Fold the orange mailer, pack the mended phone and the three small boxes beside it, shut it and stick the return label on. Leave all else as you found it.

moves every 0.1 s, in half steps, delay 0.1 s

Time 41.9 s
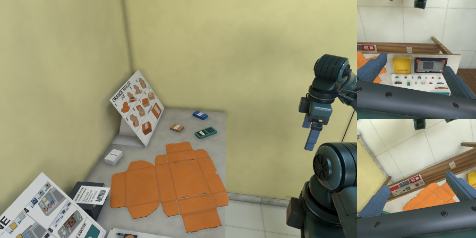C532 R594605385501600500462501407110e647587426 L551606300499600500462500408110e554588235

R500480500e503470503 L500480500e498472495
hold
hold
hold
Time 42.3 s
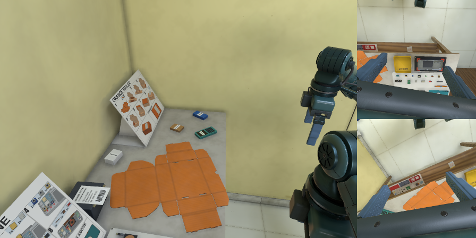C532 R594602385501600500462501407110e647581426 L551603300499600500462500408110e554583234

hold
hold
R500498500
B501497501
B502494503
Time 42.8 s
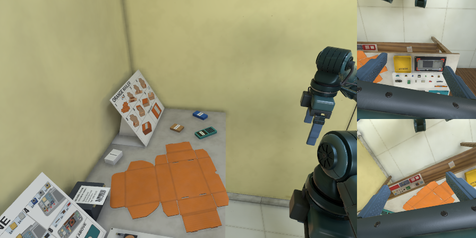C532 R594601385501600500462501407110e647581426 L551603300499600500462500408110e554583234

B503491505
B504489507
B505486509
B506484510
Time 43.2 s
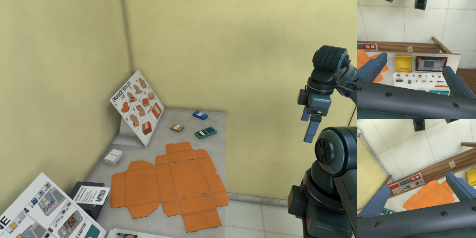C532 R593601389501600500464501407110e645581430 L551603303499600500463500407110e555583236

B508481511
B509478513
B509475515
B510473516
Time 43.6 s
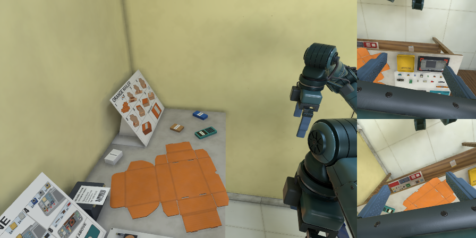C532 R590601395501600501467501406110e641581438 L551603308499600500467500406110e557583241

B511472516
B512470518
B512468519
B513466520
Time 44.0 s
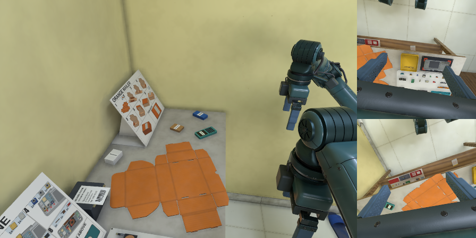C532 R585601407501600501473501404110e633581453 L551603317499600500472500404110e561583252

B513464521
B514463522
B515462523
B515462523
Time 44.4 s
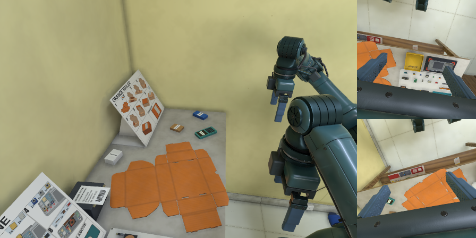C532 R579601417500600501478501402110e626581465 L551602326499600500478500403110e564583260

B515461523
B515460523
B515460524
B516460524
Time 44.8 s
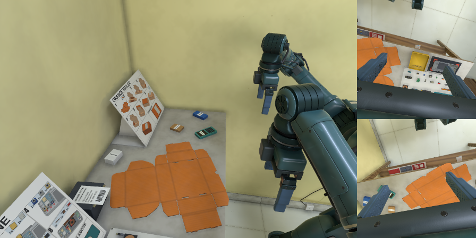C532 R572601430500600501485501401110e615581480 L550602337499600500484500401110e568583272

B516460524
B515460524
B515461523
B515462523
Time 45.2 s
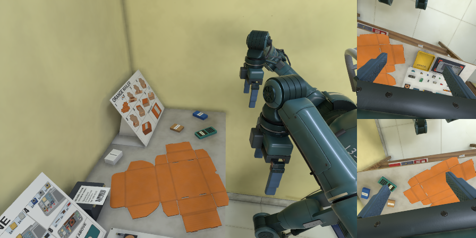C532 R563601442500600501492501400110e602581495 L548603348499600500492500400110e570583284

B514463522
B514464521
B514465521
B513467520
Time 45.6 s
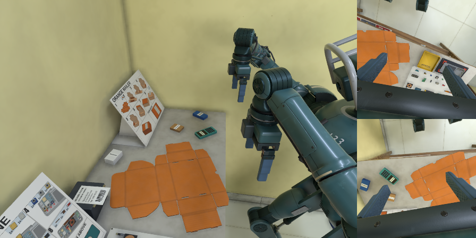C532 R554601453500600501499501400110e590581509 L545602358499600500498500400110e572583296

B512468519
B511470517
B510472516
B509475515
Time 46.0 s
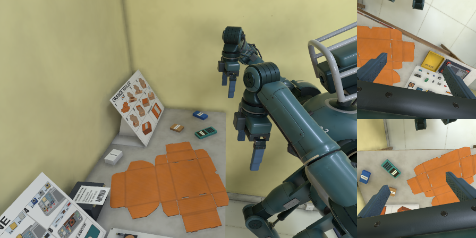C532 R546601461500600501504501400110e578581519 L542602366499600500504500400110e572583306

B509477514
B508479512
B507482511
B506485509
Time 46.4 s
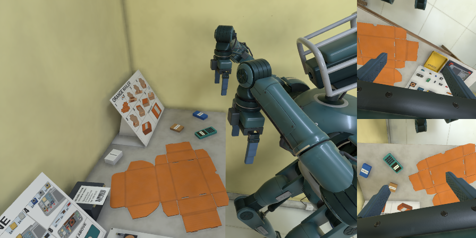C532 R540602467500600501508501400110e570581527 L540603372499600500507500400110e573583313

B505487508
B503490506
B502493504
B501496502
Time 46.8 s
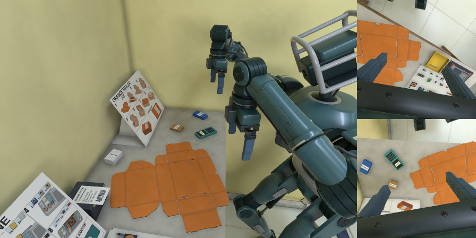C532 R537602470500600501510501401110e565581531 L539603375499600500510500400110e573583317

hold
hold
hold
R494526500500498500460e508500507 L499526502500500500460e509498493
R485556500500498500460e516500515 L499556504500498500460e519494484
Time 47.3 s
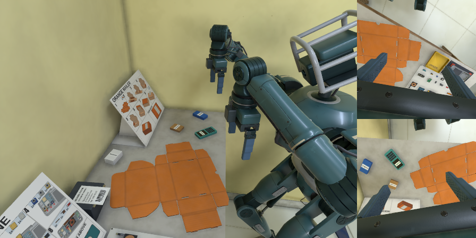C532 R537601470500600501511501401110e564581531 L539602375499600500510500400110e573583318

R477588504500498500460e512514520 L500586506500496500460e516506481
R473610504500496500460e500534522 L499606508500496500460e504528480
R468624505500496500460e491548518 L498622510500496500460e492542482
R468624505499496502460e488548515 L498624510501494498460e489548485
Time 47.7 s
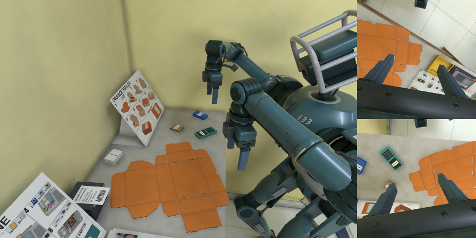C532 R532619471500600501513501401077e565584535 L538619376499600500512500401081e575585314

R468624505499494502460e487548512 L499624508501494498460e487548489
R470626505500494500460e482554508 L499624508502496501460e486554492
R470624505500496500460 L498622510502496501460e483560495
R471614503499496502460 L500610511500496500460
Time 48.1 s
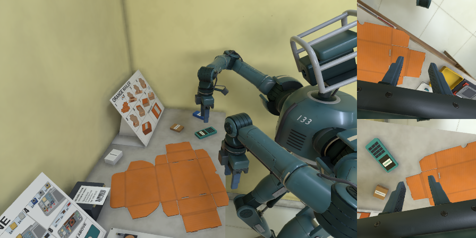C532 R525646472501600501517501401041e562595537 L538646378500600500516500401045e572595312

R475592503 L502588507500496500464
R484564502 L500562504
R493532502 L499532502
hold
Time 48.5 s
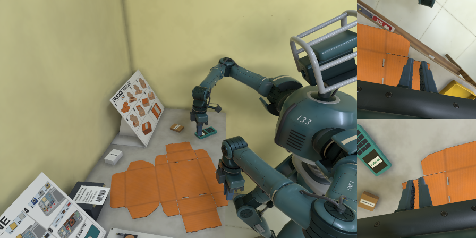C532 R520666472500600500518500402000e559604537 L538666380500600500519500402005e569605312

R500500500
hold
hold
hold
R499522502500498500500 L500524500
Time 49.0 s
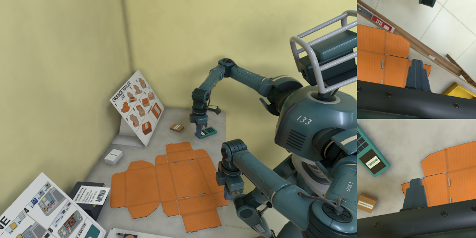C532 R520667472500600500518500402000e559604537 L537667380500600500519500402000e569605312

R499548504 L498550499
R499570504 L498570499
R499574502 L500574500
R500558500 L499558502
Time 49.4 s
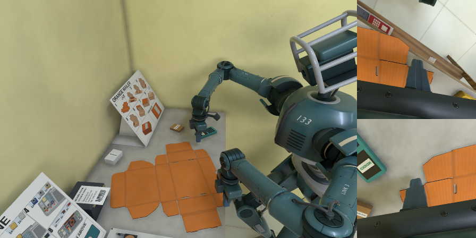C532 R520678473500600500519500402000e558607537 L537678380500600500519500402000e568610313

R500540500e492508493 L499540502
R500528500 L500526500
R500520500 L502522501
R500514500
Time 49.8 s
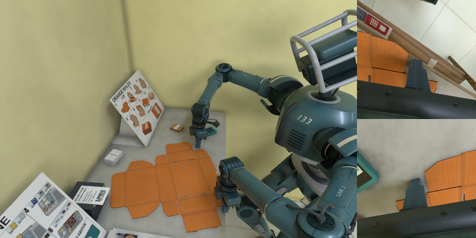C532 R520685473499600500519500402000e556610536 L537685380499600500519500402000e567614313

L502520501
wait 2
R502508490 L499516508
R503504482 L499510514
R501504481 L498506523
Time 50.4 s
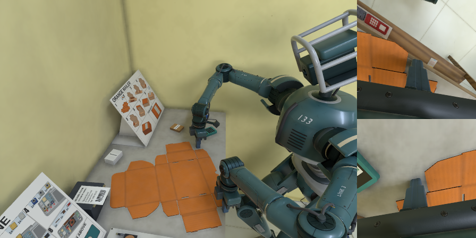C532 R520685473499600501519501402000e556610535 L537685380500600499519499402000e566614314

L496502526
L496502520
R500502496 L498500510
L498490506
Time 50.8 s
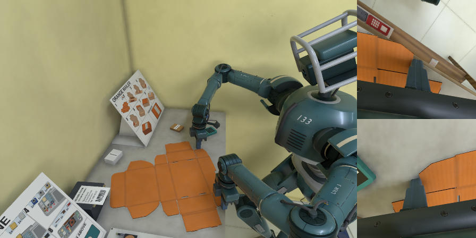C532 R520685471500600501519501402000e555610534 L536685383500600499519499402000e564614316

L497480507
L497470512
L498464516502500501500e494476509
L493458528
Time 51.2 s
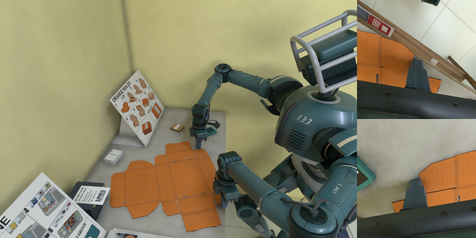C532 R520685471500600501519501402000e555610534 L536680384500600499519499402000e564611317

L491456539504500501500
L490466552510500502500
L489484560516500504500
L488502562520500504500
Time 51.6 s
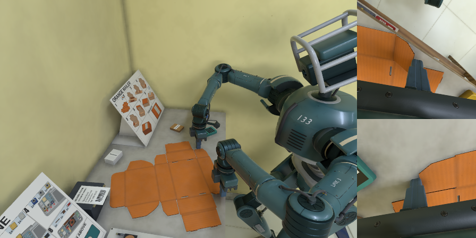C532 R520685471500600501519501402000e555610534 L535672390500600501519501402000e561608320

L488504558522500504500
L489514554522500504500
L491526550518500503500
L492538542512500503500
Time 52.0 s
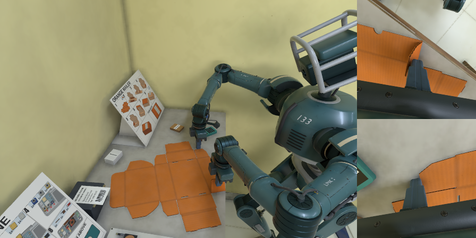C532 R520685471500600501519501402000e555610534 L533673403497599515519516403000e558612324

L494544532
R501502492 L497546518
R503500488 L498540506
R503500488 L500524500e498508506
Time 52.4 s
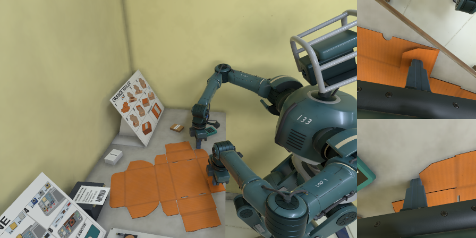C532 R520685471500600501519501402000e555610534 L531682410496598520519521404000e556617328

L501520498e499504504
R503490488 Le499506504
R503478488
R502470484496498499500
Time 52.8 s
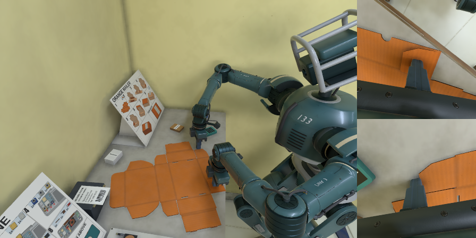C532 R520685471499600501519502402000e555610534 L531683410495598521519521404000e556617328

R504468480
R505462472
R507458460496500499500
R510466448490500498500
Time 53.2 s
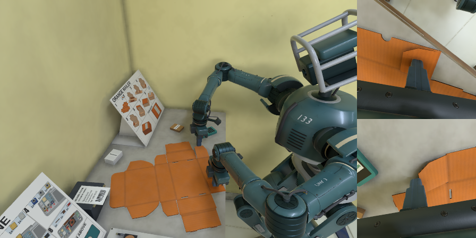C532 R521678468500600501520501402000e554607533 L531683410495598521519521404000e556617328

R511482440486500497500
R510500435481500495500
R508504441480500496500
R509510445478500496500
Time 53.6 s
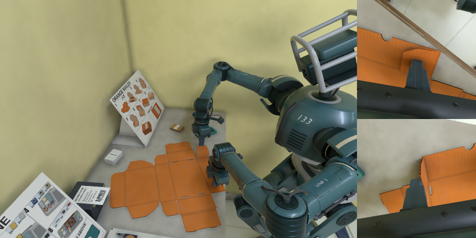C532 R523673457502600494519493402000e551606529 L531683410495598521519522404000e556617328

R510520448480500496500e490512487
R508532454486500497500
R506540464
R502546477498500499500
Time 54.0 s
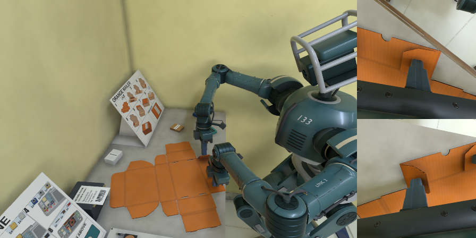C532 R525676446504598481519480404000e549609526 L531683410495598521519522404000e556618328

R499538491 L501516498
R499502504502500501500 L500494494496500499500
R497462514506500502500 L501468486493500497500
R493436529512500503500 L505438472488500497500
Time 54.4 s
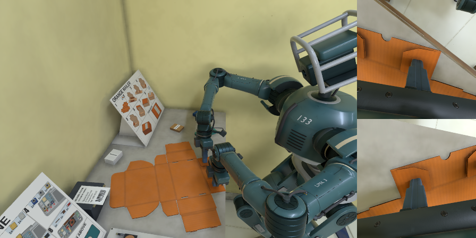C532 R526682444504598481519480404000e547612524 L531682409496598520519520404000e556617328

R485426548518500503500 L506424453484500498500
R463438571522500504500 L493434424480500496500
R438460581522500504500e515472512 L474456402476500495500e526460467
R410486565516500502500e497486492 L443482404483500495500
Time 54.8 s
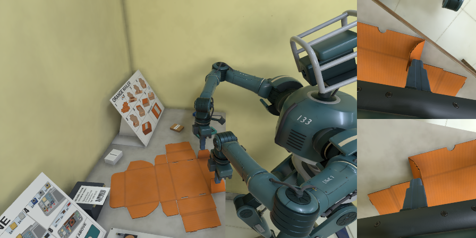C532 R522669454501600492519492402000e550604527 L532669399498600509519509402000e558608324

R390506538509500499500e476500467 L413502421489500496500
R379520517504500500500 L393516434494500498500
R375522507 L386522446
R378522504 L386524451
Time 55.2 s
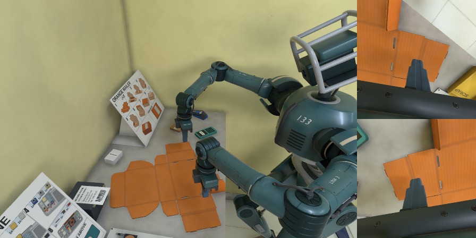C532 R500668463501600500519499402000e546604522 L515667382501600501519500402000e560607322

R385522502 L391522455
R409520501 L413518465
R436516498 L439512476
R466508499 L468506488
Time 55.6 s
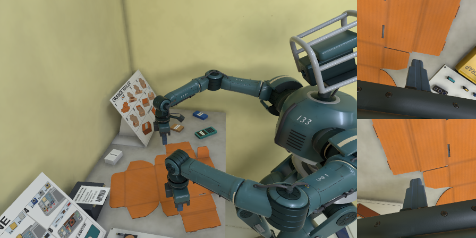C532 R477672464501600500519499402000e538609506 L494671372501600501519500402000e555611330

hold
hold
hold
R498502499
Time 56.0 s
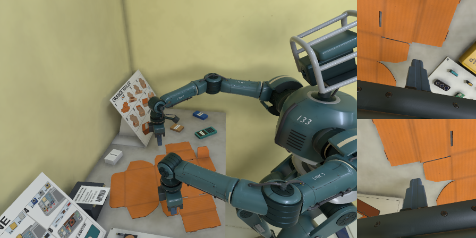C532 R472672464500600500519500402000e537610502 L490672371500600500519500402000e554612332

hold
R499512497 L497512501
R499534497 L497534501
R498550499501498498500 L499550502
R497552501 L501550503
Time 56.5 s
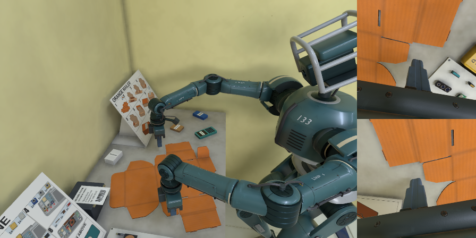C532 R472676463500600500519500402000e537612501 L489675371500600500519500402000e553614333

R498542499 L500542500
R500532500 L500532500
R500518500 L500518500
L499508502
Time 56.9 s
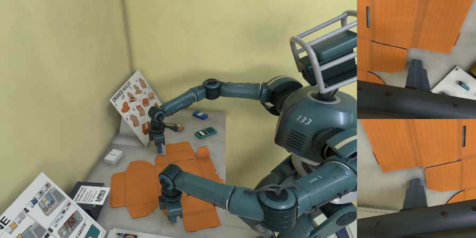C532 R472685463501600500520500402000e536617500 L489684371500600500519500402000e553618333

hold
L500508500500500500500
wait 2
R504504491 L498506510
R505504483 L498504516
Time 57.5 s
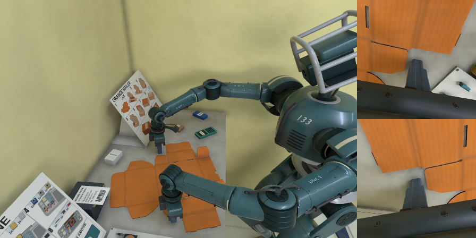C532 R472685463500600500520500402000e536617500 L489684371500600500519500402000e553618333

R505504483500500500500 L497504525
L498502523
L498502516
L499500508
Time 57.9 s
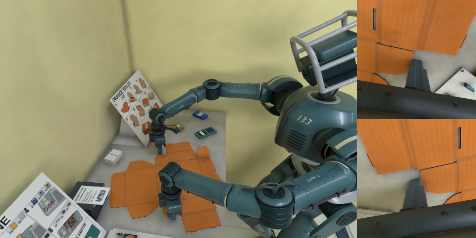C532 R472685461500600500520500402000e536617499 L489684374500600499519500402000e552618336

L498490510
L498480510
L497470514
L496464520
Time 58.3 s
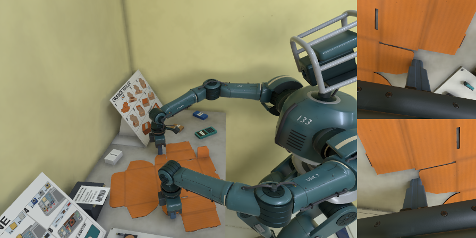C532 R472685461500600500520500402000e536617499 L489683374500600499520499402000e552617336

L495458530
L492458542
L489468554510500502500
L488484562516500502500
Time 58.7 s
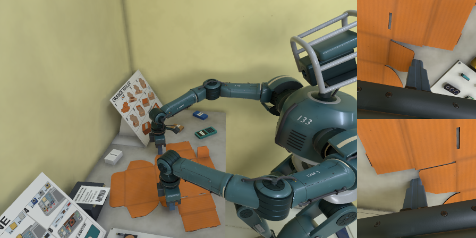C532 R472685461500600501520501402000e536617499 L488674378500600499520499402000e551613339

R500504494 L489502567520502504500
L487506559522500504500
L489516556522500504500e496514511
L491526550517500505500
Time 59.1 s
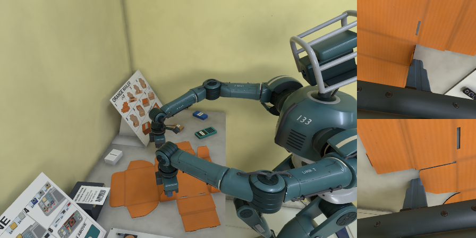C532 R472685461500600501520501402000e536617499 L485672391498599512519512403000e549615343

L492538542510500502500
L494544532
R501502492 L495546519502500501500
R503502488 L498540506
